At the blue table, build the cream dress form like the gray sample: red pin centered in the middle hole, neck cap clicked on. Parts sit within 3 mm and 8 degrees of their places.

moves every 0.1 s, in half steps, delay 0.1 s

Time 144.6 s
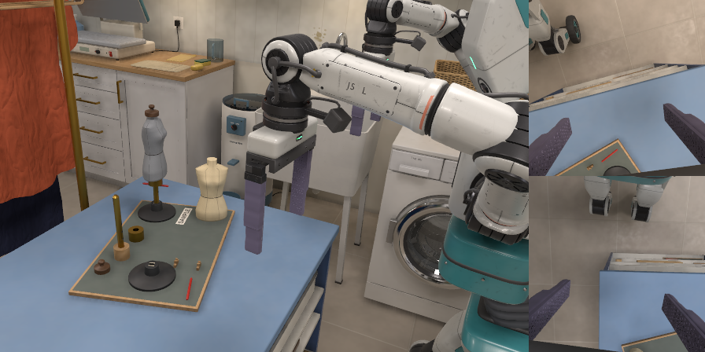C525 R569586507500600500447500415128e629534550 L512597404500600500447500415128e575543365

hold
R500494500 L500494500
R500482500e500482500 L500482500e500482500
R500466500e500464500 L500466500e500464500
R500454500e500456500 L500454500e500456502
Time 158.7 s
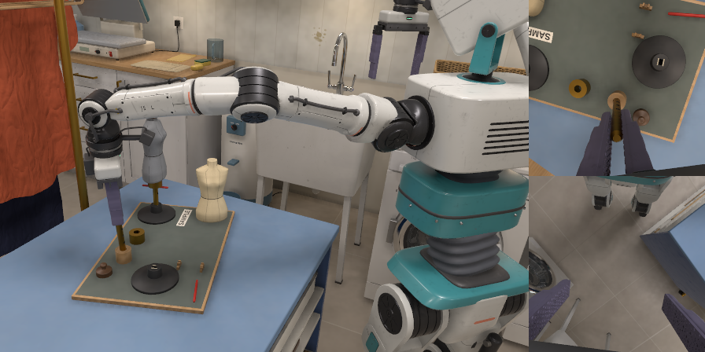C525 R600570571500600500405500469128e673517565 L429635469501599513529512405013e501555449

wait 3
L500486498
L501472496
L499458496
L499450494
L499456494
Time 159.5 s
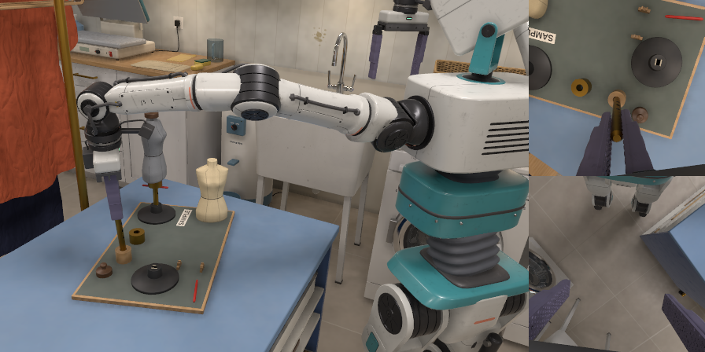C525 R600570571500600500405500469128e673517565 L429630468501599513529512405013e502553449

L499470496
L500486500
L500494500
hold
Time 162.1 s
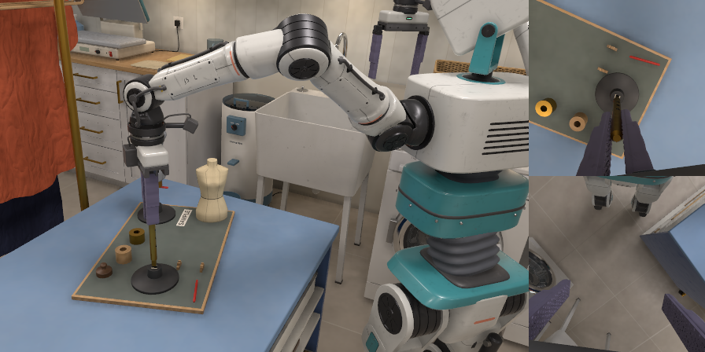C525 R600570571500600500405500469128e673517565 L451626455499600500543500410013e519531438

L500508500
L500508500
L500508500
L500508500
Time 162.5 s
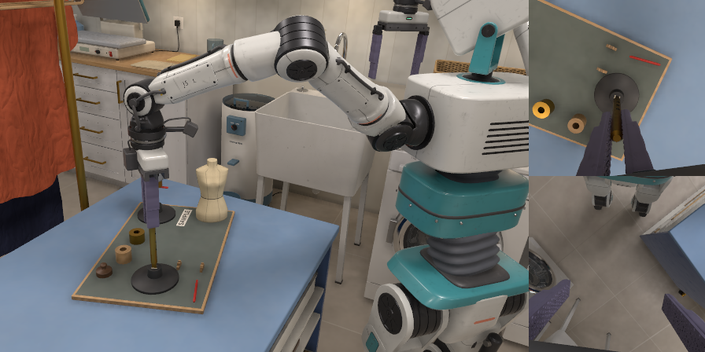C525 R600570571500600500405500469128e673517565 L451628455500600499543499410013e518532438

L500508500
L500508500
L500508500
L500506500
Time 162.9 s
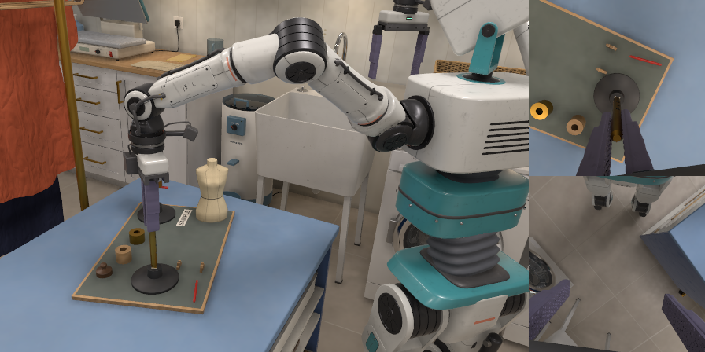C525 R600570571500600500405500469128e673517565 L451630455500600499543499410013e518533438

hold
hold
L500500500500500500522
hold
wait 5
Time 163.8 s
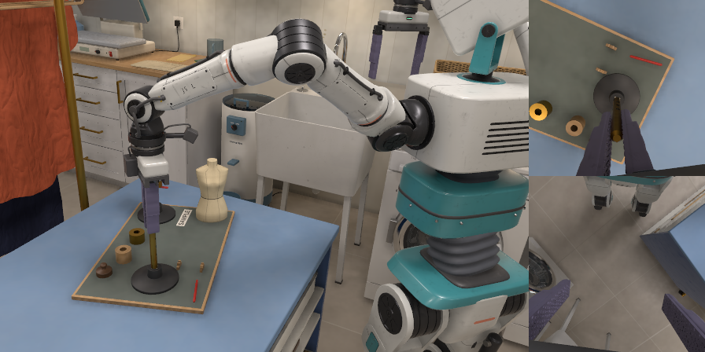C525 R600570571500600500405500469128e673517565 L451631455500600499543500410013e518533438

hold
L500496500
L500482500
L500462500
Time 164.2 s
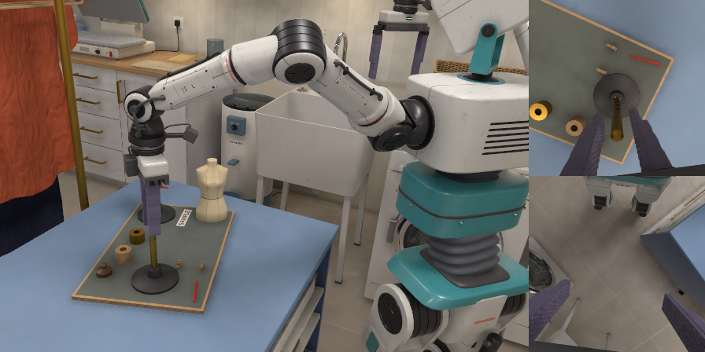C525 R600570571500600500405500469128e673517565 L451630455500600499543500410035e518533438

L502434500e519474506
L504414501500498500490e525474499
L523432507500482500500e530482481
L545468511500462500500e537490468
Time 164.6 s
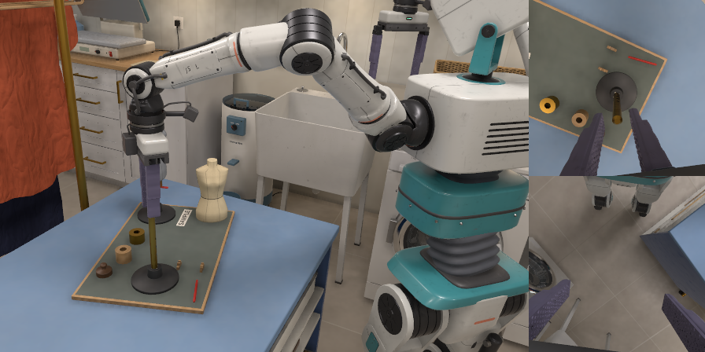C525 R600570571500600500405500469128e673517565 L451617455499600499544500410035e522529438

L559516513500450500500e536492470
L565554511502444498500e529496475
L559572499502440498500e521502478
L551574488500438498500
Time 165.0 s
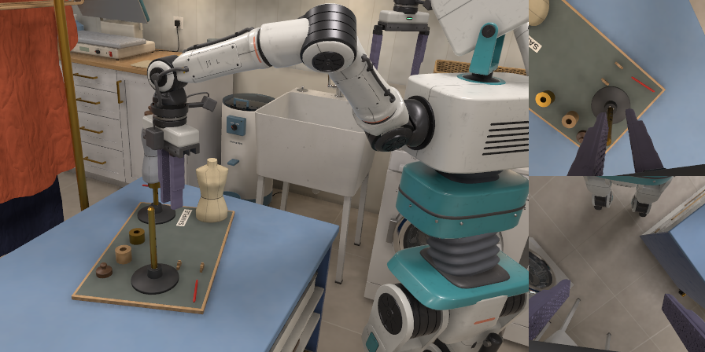C525 R600570571500600500405500469128e673517565 L463619457499600499572500430025e529526432

L541574469500440498500
L530572453500440500500
L520570441500440500500
L514570438500444500500
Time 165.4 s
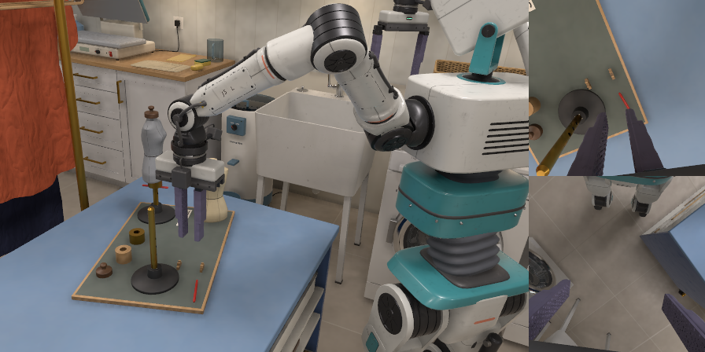C525 R600570571500600500405500469128e673517565 L472635451500600499596500470025e531526431

L508566451500458500500
L506560469500474500500
L503546484500488500500
L501528494
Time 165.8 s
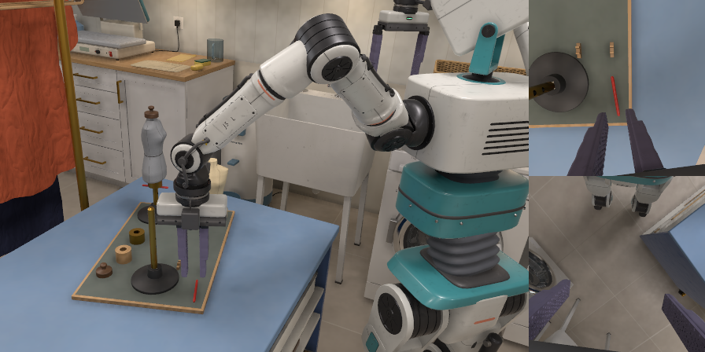C525 R600570571500600500405500469128e673517565 L474650440501600500600499503025e527531430

L500516498
L500508500
hold
hold
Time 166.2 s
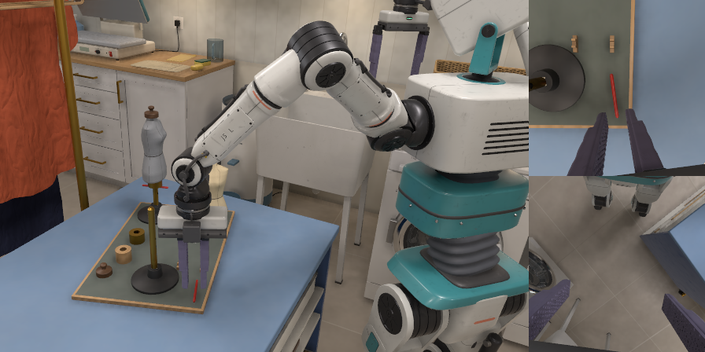C525 R600570571500600500405500469128e673517565 L475654439501600500600499504025e525533430

L500500500
L500500500500498500500
hold
hold
hold
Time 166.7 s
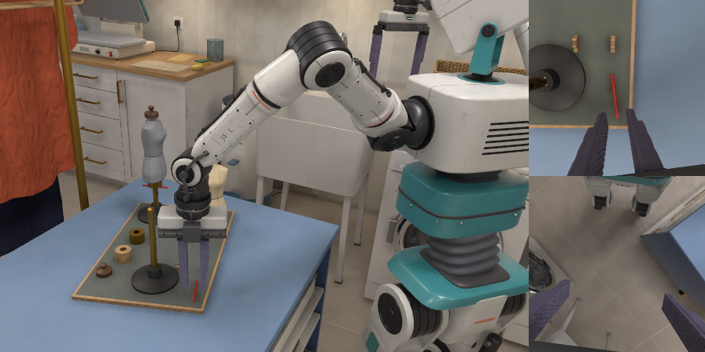C525 R600570571500600500405500469128e673517565 L474654440501600500600499505025e525533430

Le493490515
Le488484528
Le486484532
hold
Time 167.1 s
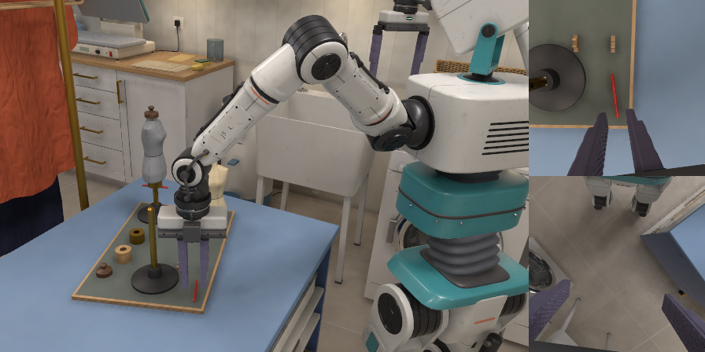C525 R600570571500600500405500469128e673517565 L474654440500600500600500505025e524531433

Le495494513
hold
hold
hold
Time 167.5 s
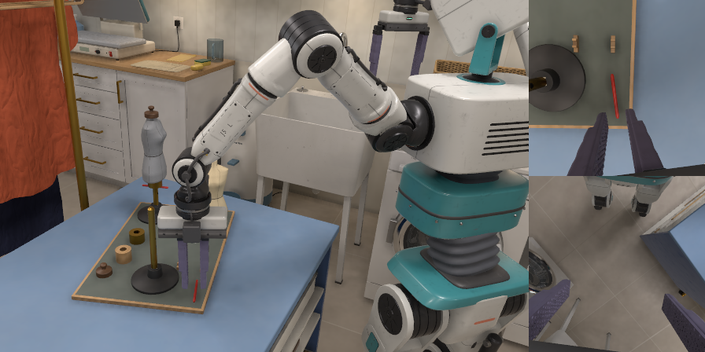C525 R600570571500600500405500469128e673517565 L474654440501600500600499505025e522529436

L500502500
L500516498500502500500
L500532498500504502500
L500536498
L500532500500502500500
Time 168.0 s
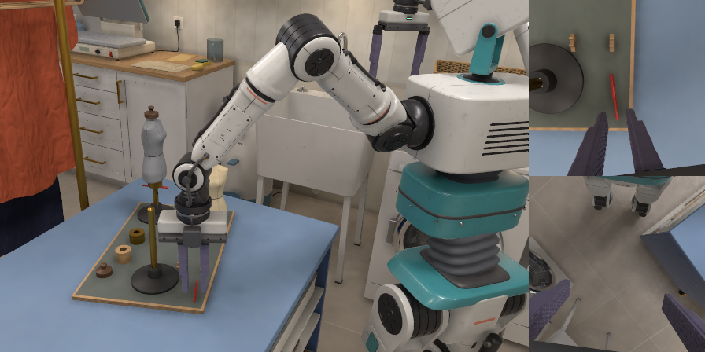C525 R600570571500600500405500469128e673517565 L474658439500600500600500504025e521531436

L500522500
L500512500
hold
hold
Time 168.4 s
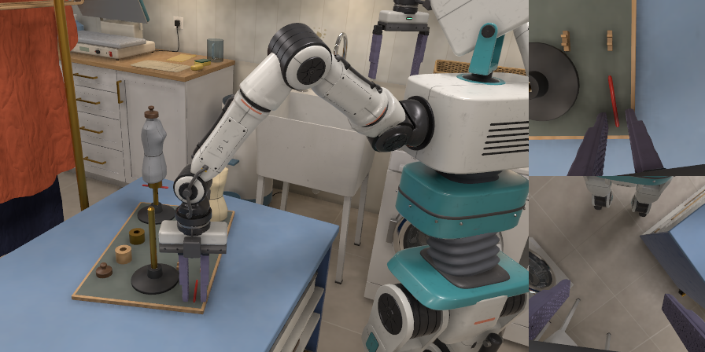C525 R600570571500600500405500469128e673517565 L475663439500600500600500503025e518534436

L500500500500500500474
hold
hold
hold
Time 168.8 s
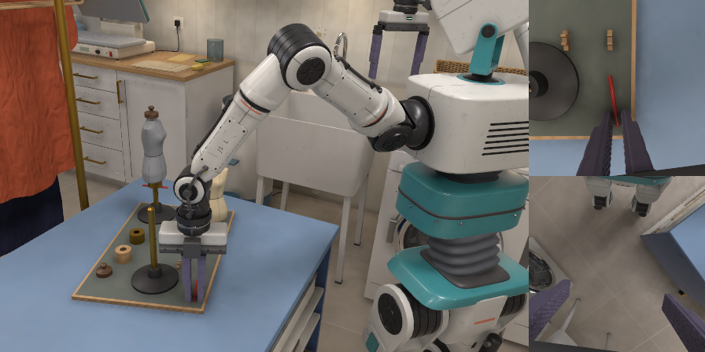C525 R600570571500600500405500469128e673517565 L475663439500600500600500503005e518535436

hold
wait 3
L493486497500506500500
L480474490500514500500
L455472479500530500500
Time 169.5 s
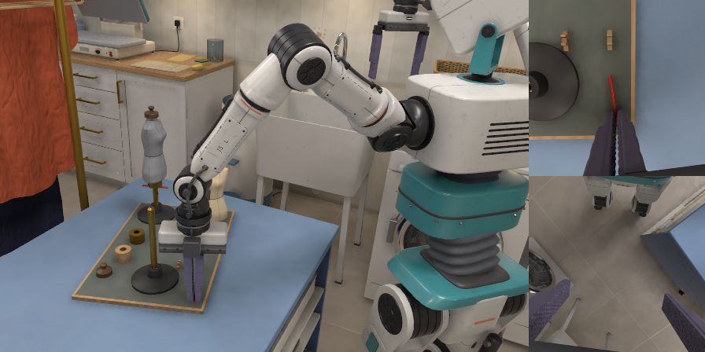C525 R600570571500600500405500469128e673517565 L474662439500600500600500501004e519534436

L433476469500548500500
L418478462500558500500
L412476461500562500500
L414474471500564502500
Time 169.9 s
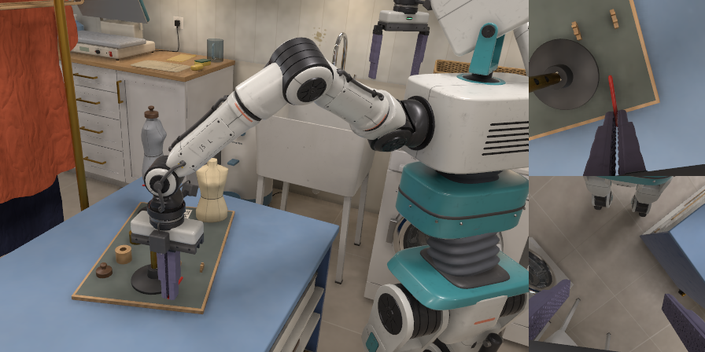C525 R600570571500600500405500469128e673517565 L460656433500600500595500469004e518541430

L419476486498564502500
L425476508498564502500
L431474529500564502500
L437474551500564502500
